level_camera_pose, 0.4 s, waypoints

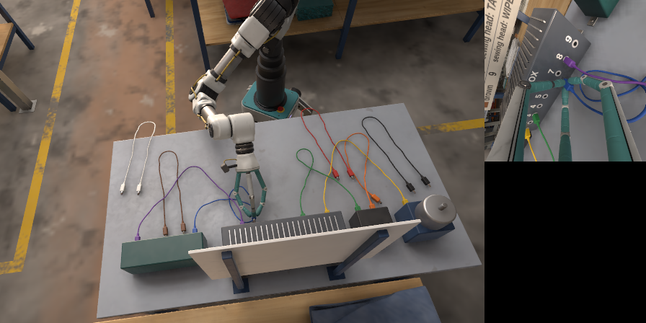R -18 980 348, 10 59 -80, -7 81 59, 8, tips 0 -6 197, 11 7 199, -11 6 199. Base. Camera 1039, -5 87 49, 100 6 0
R495745337510559420493581559008t500500500i500500500m500500500 B500500500

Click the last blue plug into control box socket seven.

R495745337510559420493581558010t500505499i472492488m527494488
